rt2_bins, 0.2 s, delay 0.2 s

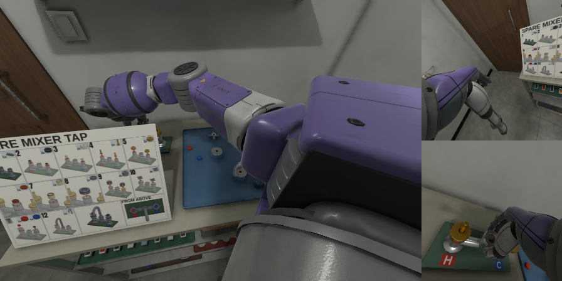R 640 -328 90, 0 1 -100, 27 -96 -1, 39, tips 14 20 124, 24 74 125, 5 74 125, -10 41 63. L 402 291 319, 0 0 -100, -100 0 0, 96, tips 15 12 123, 21 -106 124, 4 -106 125, -13 -107 122. Base. Head -59 43. Camera 124 -71 483, 37 -64 -68, -86 -51 0

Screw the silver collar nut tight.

0 128 128 128 128 130 203 131 127 126 128 128 129 128 128 128 128 128 128 128 128 128 128 128 128 128 0 128 128 128 128 128 128 128 128 128 128 128 128 128 128 128 128 128
